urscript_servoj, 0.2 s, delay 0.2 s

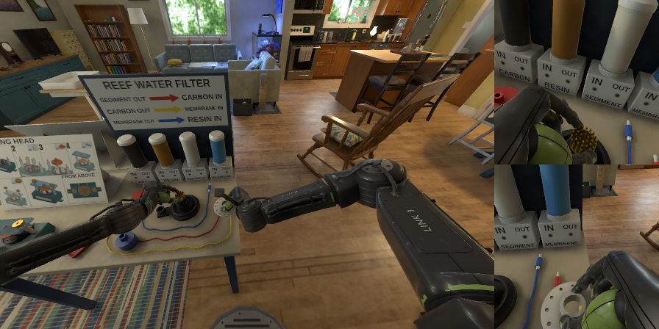R joints 81 16 -113 108 18 -65 148, 470 82 93, 17 58 -80, 96 -27 1, 16, tips 16 24 124, 15 67 125, 6 45 62, -10 43 56, -22 41 51. L joints 40 71 -68 115 10 -40 131, 508 275 93, 42 -56 -71, -79 -61 0, 18, tips 19 -24 124, 18 -67 126, 6 -45 62, -10 -43 56, -22 -42 51. Torso joints 445. Base. Head 0 42. Camera 106 2 621, 74 0 -67, 0 -100 0
servoj([1.4201, 0.2731, -1.9681, 1.8857, 0.3147, -1.1411, 2.5894]) # right
rq_move(212) # right
set_thumb([0.016, 0.024, 0.124]) # right
set_index([0.015, 0.067, 0.125]) # right
set_middle([0.006, 0.045, 0.062]) # right
set_ring([-0.010, 0.043, 0.056]) # right
set_little([-0.022, 0.041, 0.051]) # right
servoj([0.6977, 1.2318, -1.1874, 2.0140, 0.1663, -0.7003, 2.2908]) # left
rq_move(208) # left
set_thumb([0.019, -0.024, 0.124]) # left
set_index([0.018, -0.067, 0.126]) # left
set_middle([0.006, -0.045, 0.062]) # left
set_ring([-0.010, -0.043, 0.056]) # left
set_little([-0.022, -0.042, 0.051]) # left
set_torso([0.445])
set_base([0.000, 0.000, 0.0000])
set_head([-0.0015, 0.7325])

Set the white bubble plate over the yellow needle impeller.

rq_move(251) # right
set_thumb([0.016, 0.041, 0.120]) # right
set_index([0.017, 0.049, 0.119]) # right
set_middle([0.006, 0.045, 0.063]) # right
set_ring([-0.010, 0.043, 0.055]) # right
set_little([-0.021, 0.041, 0.051]) # right
servoj([0.6915, 1.2280, -1.1862, 2.0101, 0.1573, -0.6989, 2.2957]) # left
rq_move(249) # left
set_thumb([0.020, -0.050, 0.116]) # left
set_index([0.020, -0.042, 0.116]) # left
set_ring([-0.010, -0.043, 0.055]) # left
set_base([0.000, 0.000, -0.0001])
